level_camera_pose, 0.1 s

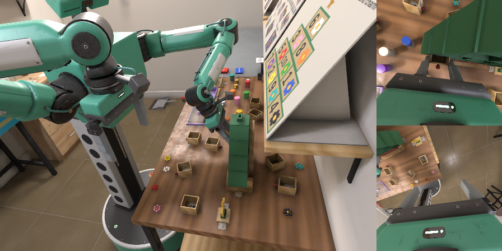R -175 297 387, 0 100 0, -42 0 -91, 110. L 77 589 703, 49 86 -12, -25 1 -97, 47. Base. Camera 697, -9 59 80, 99 14 0
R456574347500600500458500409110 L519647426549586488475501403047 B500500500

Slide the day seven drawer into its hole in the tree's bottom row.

L520647426549586488475501403057
